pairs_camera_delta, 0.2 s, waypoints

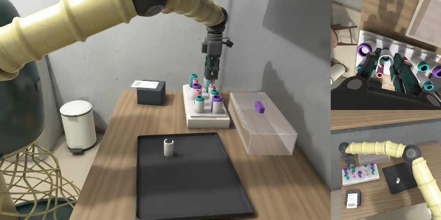R 199 -159 1129, -1 88 47, -1 47 -88, 34. Base. Camera 526, 0 -88 -47

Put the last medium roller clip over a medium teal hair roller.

position x=+0 y=+22 z=+13 grip=-11 | base forward=+0 left=+0 turn_left=+0.0
